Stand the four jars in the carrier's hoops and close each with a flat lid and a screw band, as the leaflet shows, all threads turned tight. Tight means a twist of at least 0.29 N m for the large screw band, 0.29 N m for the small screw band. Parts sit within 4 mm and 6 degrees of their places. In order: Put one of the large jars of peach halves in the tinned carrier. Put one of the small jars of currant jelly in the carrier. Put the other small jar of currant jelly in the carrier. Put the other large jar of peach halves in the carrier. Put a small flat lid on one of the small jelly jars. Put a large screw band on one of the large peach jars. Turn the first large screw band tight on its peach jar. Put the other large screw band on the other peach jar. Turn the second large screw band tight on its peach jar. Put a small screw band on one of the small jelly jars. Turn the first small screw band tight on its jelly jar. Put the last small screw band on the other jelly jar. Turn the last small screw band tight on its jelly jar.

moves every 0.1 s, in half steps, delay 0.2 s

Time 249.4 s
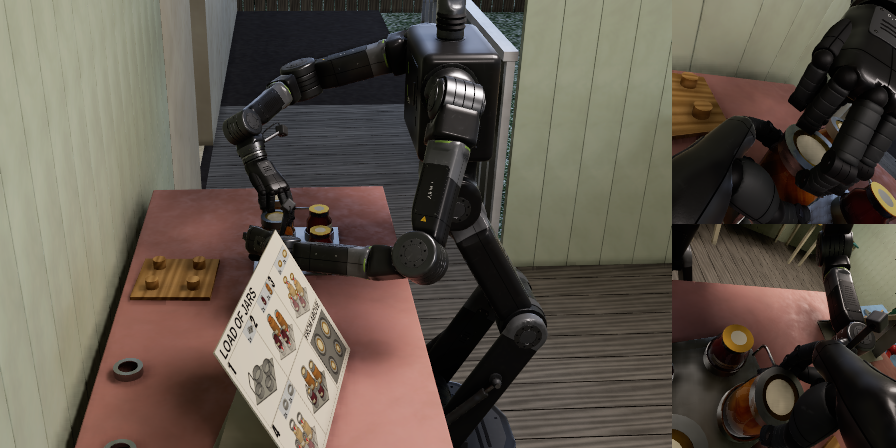C526 R465721717500600500561500421065t515508625i524588626m506588625r490541562l479539556e479664803 L464734715533541585593500464072t516497625i523410625m507410625r490457556l478458551e541704634

R501500502500572500500t503541490i498479498m500479496l500500498
R501500502500578502500t503537493i498481499m500481497r500501497l500500498
R501500502500580502500t502534494i498483499m500483497l500501498e510496540
R502500500500580500500t502531495i499484499m500484498l500501498e517526529
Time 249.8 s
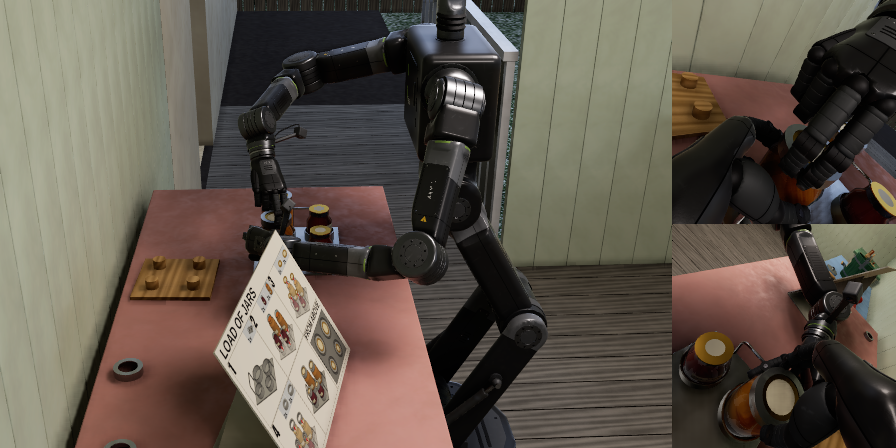C526 R465721717500600501522501403065t515508625i524588626m506588625r490541559l479540553e480662811 L464734715533541585593500464072t516497625i523410625m507410625r490457556l478458551e541704634

R502502500500582500500t502528496i499486499m500485498r499501498
R501502502500588500500t502527496m500486498l500501499
R501502502500592500500r500501499
R500502500500596500500t502531495i498484499m500484497
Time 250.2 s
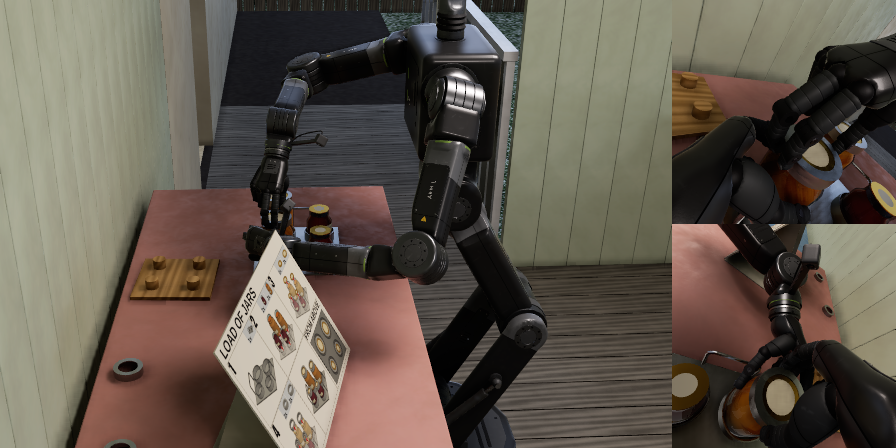C526 R465721717500600501466500406065t515508625i524588625m506588625r490542556l478541551e483665817 L464734715533541585593500464072t516497625i523410625m507410625r490457556l478458551e541704634

R500502500502598500500t502533494i498483499m500483497r500501500
R500502502502600500500t502535494m500483497
R500502502502590500500t503535494
R499500504502556500500
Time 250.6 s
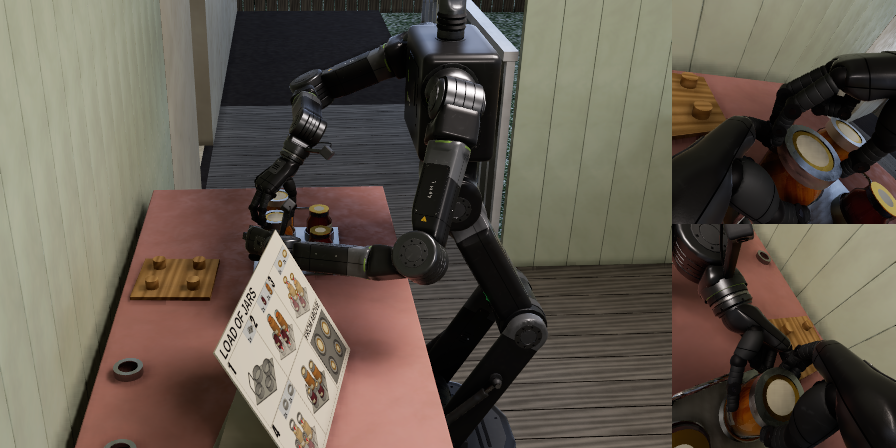C526 R465721717500600500415500447065t514507624i524587625m506588625r490543556l478542551e485675811 L464734715533541585593500464072t515497625i523410625m507410625r490457556l478458551e541704634

R499500506502524500500t512534495
Rt516532496i496486500
Rt518531496i496487499m497483498 Lt505457492m499523495
R498500508t516529496i497488499m498485498 Lt505459494i498523499m499522496
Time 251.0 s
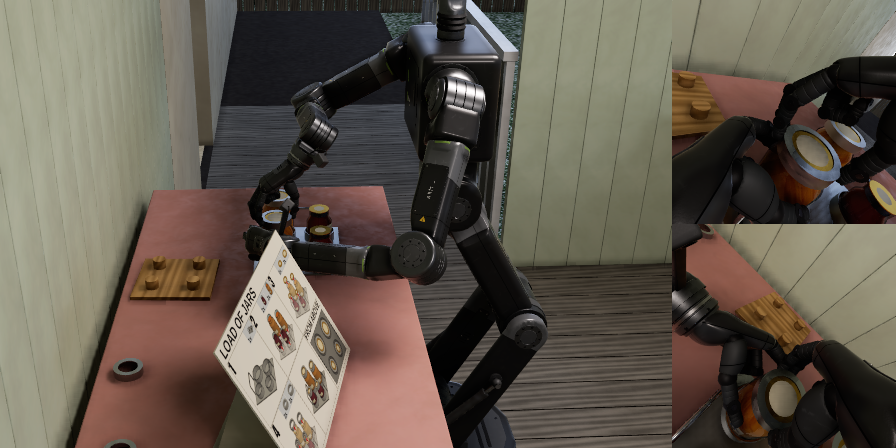C526 R465722716500600499403500476064t506508624i526586625m508588625r490543556l478542551e487681802 L464734715534541585593500463072t515496625i524409625m507409626r490457556l478458551e540704634

Rt508514500i498494500m498493500 Lt502480499i499511500m499511499
R498500508502508499500t497500500i500501500m501500500 Lt500501500i500499500m501500500
Rt497499500m500501500 Lm500499500
R501500504502508499500t498500500i500502500m500502500 L500498498t500501500i500499500m500499500
